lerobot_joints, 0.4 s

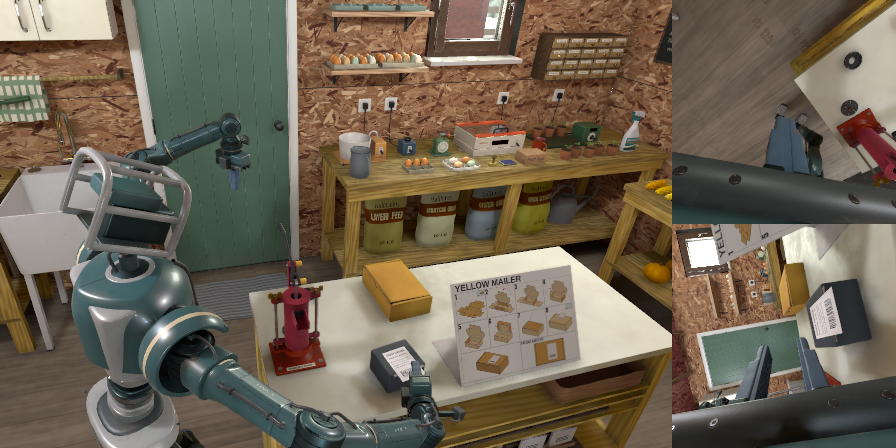R joints 84 78 -115 73 17 53 -35, 531 -432 177, 68 71 -19, -6 -21 -98, 30. L joints 129 48 -106 73 110 -110 -140, 486 348 413, 0 0 -100, 26 -97 0, 0. Torso joints 462. Base. Camera -197 -928 1090, 58 65 -50, 76 -65 3
{"right_j1.pos": 84.3, "right_j2.pos": 77.8, "right_j3.pos": -114.9, "right_j4.pos": 72.7, "right_j5.pos": 17.2, "right_j6.pos": 53.0, "right_j7.pos": -34.5, "right_grip.pos": 27, "left_j1.pos": 128.6, "left_j2.pos": 48.2, "left_j3.pos": -105.9, "left_j4.pos": 72.9, "left_j5.pos": 110.5, "left_j6.pos": -110.4, "left_j7.pos": -140.1, "left_grip.pos": 0, "t1.pos": 462.2, "forward.pos": 0.0, "left.pos": 0.0, "turn_left.pos": 0.0}

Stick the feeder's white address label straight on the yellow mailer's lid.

{"right_j1.pos": 72.3, "right_j2.pos": 67.7, "right_j3.pos": -115.9, "right_j4.pos": 64.8, "right_j5.pos": 30.7, "right_j6.pos": 55.3, "right_j7.pos": -48.4, "right_grip.pos": 27, "left_j1.pos": 128.6, "left_j2.pos": 48.2, "left_j3.pos": -105.9, "left_j4.pos": 72.9, "left_j5.pos": 110.5, "left_j6.pos": -110.4, "left_j7.pos": -140.2, "left_grip.pos": 0, "t1.pos": 461.8, "forward.pos": 0.1, "left.pos": 0.1, "turn_left.pos": 0.0}
